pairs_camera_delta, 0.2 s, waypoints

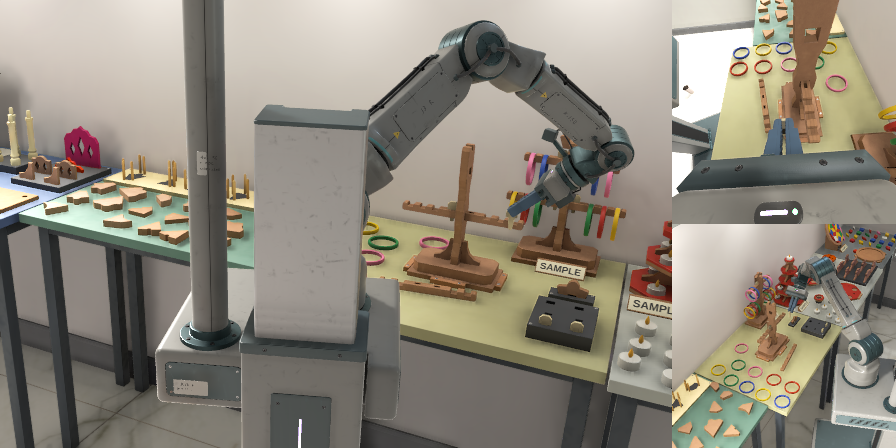R 367 -30 1510, -69 51 51, 40 -32 86, 4. Base. Camera 692, 4 -93 -36

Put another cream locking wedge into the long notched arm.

position x=-23 y=-31 z=+34 rotation rx=+0.1 ry=-0.1 rz=+0.2 grip=-4 | base forward=+0 left=+0 turn_left=+0.0
